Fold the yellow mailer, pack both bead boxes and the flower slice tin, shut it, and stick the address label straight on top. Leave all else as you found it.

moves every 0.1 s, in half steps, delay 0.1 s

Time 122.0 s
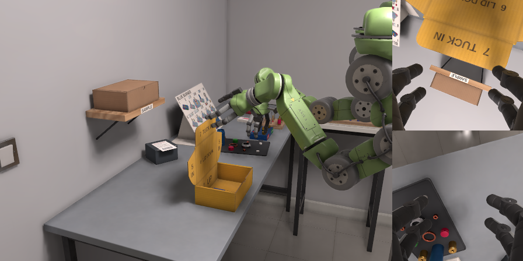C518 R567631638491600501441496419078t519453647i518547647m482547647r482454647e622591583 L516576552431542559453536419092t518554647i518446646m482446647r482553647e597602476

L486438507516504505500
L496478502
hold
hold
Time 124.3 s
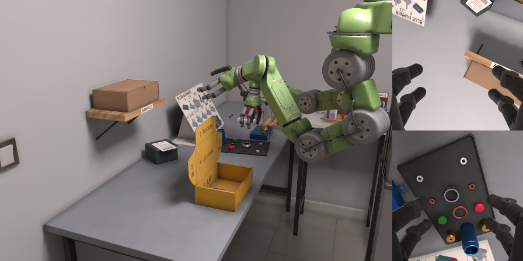C518 R563631680491600501441496419078t519453647i518547647m482547647r482454647e618591629 L509565596431534564451542424092t518554647i518446646m482446647r482553647e590600524

B533438500
B533437501
B532439501
B531441500
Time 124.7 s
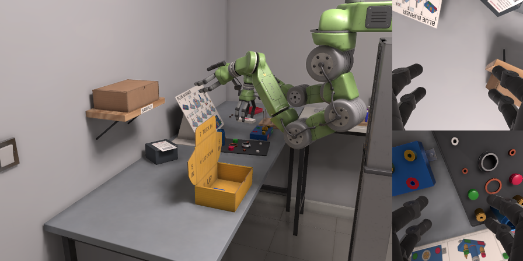C518 R560631711491600501442496419078t519453647i518547647m482547647r482454647e616591659 L507566627431535564451542424092t518554647i518446646m482446647r482553647e588600555

B530443500
B529446501
B527450501
B524456500
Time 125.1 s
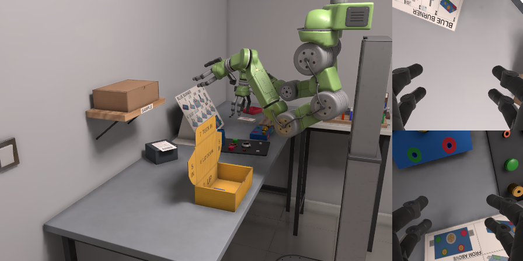C518 R558631738491600501442495419078t519453647i518547647m482547647r482454647e613591686 L505565654431535564451542424092t518554647i518446646m482446647r482553647e586600581

B520461500
B517467500
B514474501
B510481500
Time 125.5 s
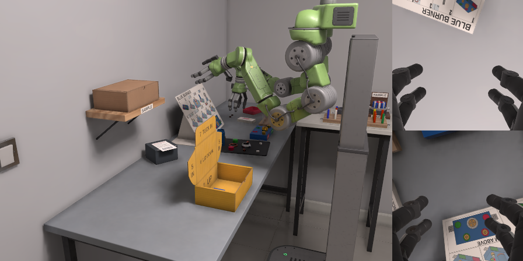C518 R556631756491600501442495419078t519453647i518547647m482547647r482454647e612591702 L503566673431535564451542424092t518554647i518446646m482446647r482553647e585600597

B506489500
hold
hold
hold
